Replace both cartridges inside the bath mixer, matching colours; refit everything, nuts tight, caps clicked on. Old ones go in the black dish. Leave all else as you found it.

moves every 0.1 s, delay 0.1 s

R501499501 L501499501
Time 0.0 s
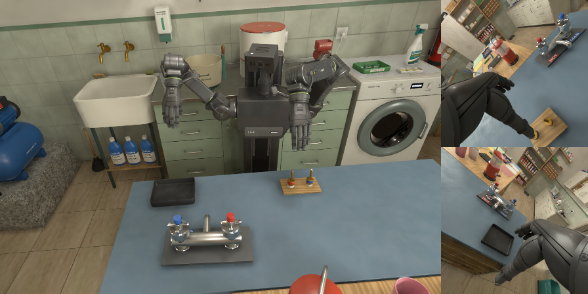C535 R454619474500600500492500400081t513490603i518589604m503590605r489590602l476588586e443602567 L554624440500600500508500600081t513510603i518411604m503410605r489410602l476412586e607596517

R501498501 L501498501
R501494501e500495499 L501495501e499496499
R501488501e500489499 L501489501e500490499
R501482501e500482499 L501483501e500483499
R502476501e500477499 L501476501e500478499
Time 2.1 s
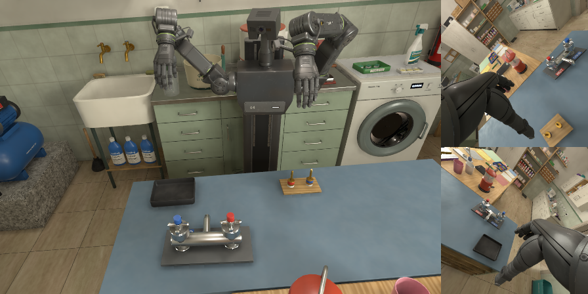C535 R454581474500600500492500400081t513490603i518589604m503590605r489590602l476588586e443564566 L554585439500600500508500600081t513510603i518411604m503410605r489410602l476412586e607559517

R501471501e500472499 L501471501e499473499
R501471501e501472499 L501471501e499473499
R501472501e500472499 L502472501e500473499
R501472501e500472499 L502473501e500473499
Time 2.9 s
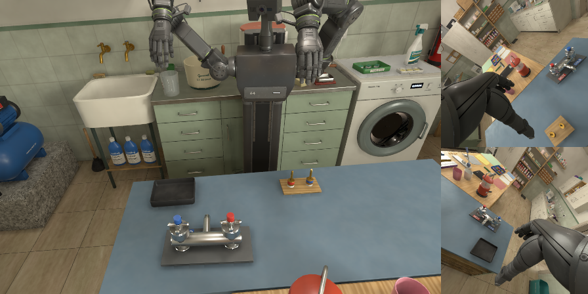C535 R454562474500600500492500400081t513490603i518589604m503590605r489590602l476588586e443544566 L554567440500600500508500600081t513510603i518411604m503410605r489410602l476412586e607539517

hold
hold
hold
R501498502
hold
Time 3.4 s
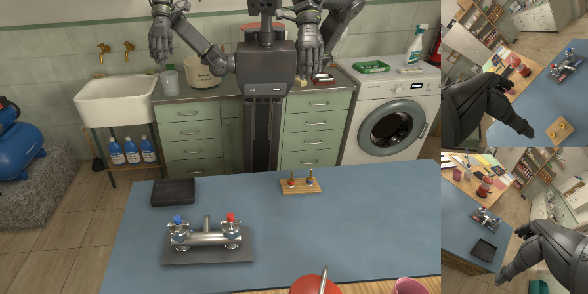C535 R454561474500600500492500400081t513490603i518589604m503590605r489590602l476588586e443544567 L554566439500600500508500600081t513510603i518411604m503410605r489410602l476412586e607538517

hold
hold
Li499500500m500511500r500504501
Li497500500m500533492r500524499l501513505
Li496500500m501547473r501550481l504539502
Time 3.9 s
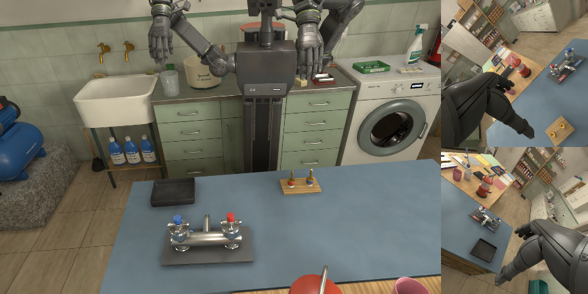C535 R454561474500600500492500400081t513490603i518589604m503590605r489590602l476588586e443544567 L554566440500600500508500600081t513510603i518411604m503413605r489411602l476412586e607538517

Li496500500m502538461r502549459l506553481
Lm502519467r502528457l505538461
Lm501505483l502515466
Lr500500490l500500483
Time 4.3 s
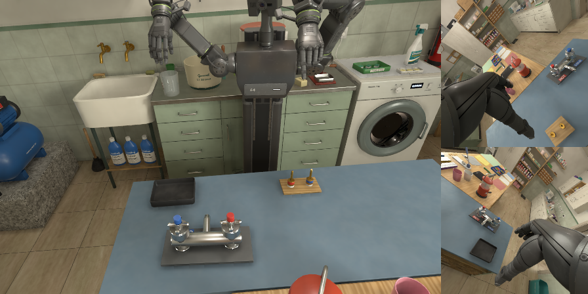C535 R454561474500600500492500400081t513490603i518589604m503590605r489590602l476588586e443544567 L554566440500600500508500600061t513510603i513412604m505463568r491466566l482467569e607538517

Ll500499495
hold
Ri499500500m500489500r500496501 Ll500500498
Ri497500500m500467492r500476499l501487505
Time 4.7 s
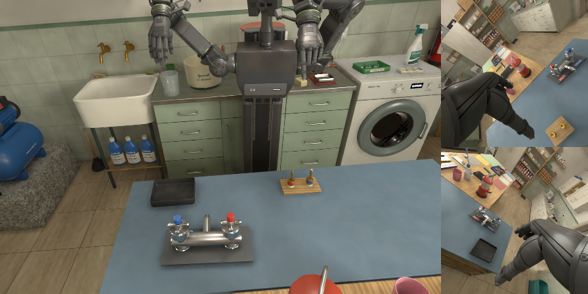C535 R454561474500600500492500400081t513490603i518589604m503587605r489589602l476588586e443544567 L554566439500600500508500600060t513511603i513412604m505464563r491467556l482467551e607538517

Ri496500500m501453473r501450481l504461502
Ri496500500m502462461r502451459l506447481
Rm502481467r502472457l505462461 Ll501500500
Rm501495483l502485465
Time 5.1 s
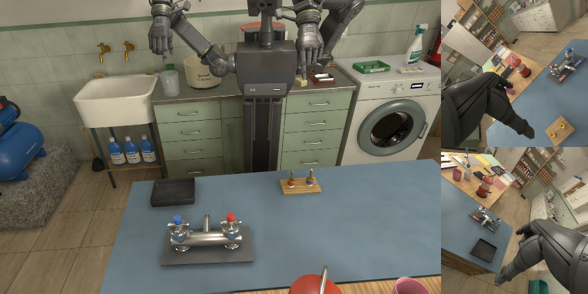C535 R454561474500600500492500400062t513490603i513589604m505539573r491535573l481538578e443544567 L554566440500600500508500600060t513511603i513412604m505464563r491467556l482467550e607538517

Rl500500482
Rr500501497l501500496
R501499501l501500498
R496500503499501499500
R485501506498503497500l500500499
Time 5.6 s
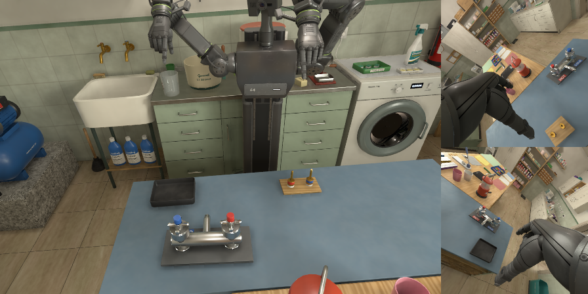C535 R454561474500600500492500400061t513489603i513589604m505536563r491534556l482532551e443544567 L554566439500600500508500600060t513511603i513412604m505464563r491467556l482467550e607538517

R471505511496506494500l500500499e487513514
R456510516495509490500e481521521
R444519520494511486500e475530526
R438530522493512482500e469541528
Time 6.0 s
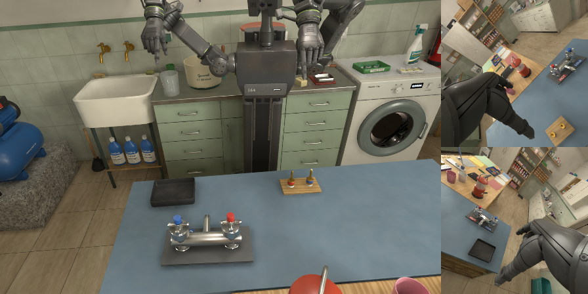C535 R447562477506600497487497401061t513489603i513589604m505536563r491534556l482532550e439547571 L554566439500600500508500600060t513511603i513412604m505464563r491467556l482467550e607538517

R438544520493512479500e466552526
R445559514494510476500e464564520
R460573503495506473500e465572509
R482584488495501472500e468579496
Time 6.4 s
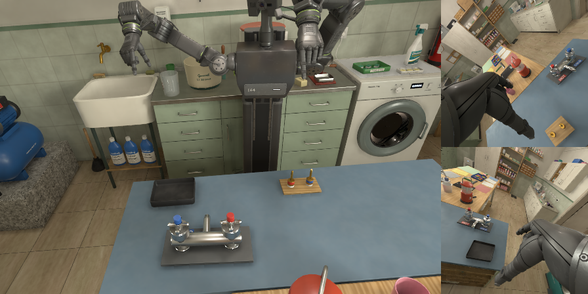C535 R426575483528595487472495404061t513489603i513589604m505536563r491534556l482532550e428564580 L554565440500600500508500600060t513511603i513412604m505464563r491467556l482467550e607538517

R508589471496495473500e473581479
R535589454498489478500e479580460
R560584439499482485500e489574439 Le499501498
R583574430499475495500e499564420
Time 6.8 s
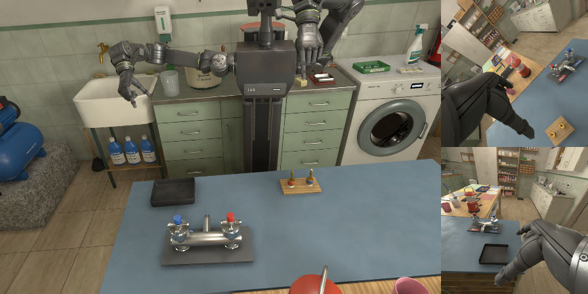C535 R427607473559579485476499403061t513489603i513589604m505536563r491534556l482532550e417596570 L554565440500600500508500600060t513511603i513412604m505464563r491467556l482467550e607538517

R603558427497470504500e511547407
R618541431495467512500e522525402
R624526440493466519500e531504405
R621513452491467524500e538486411
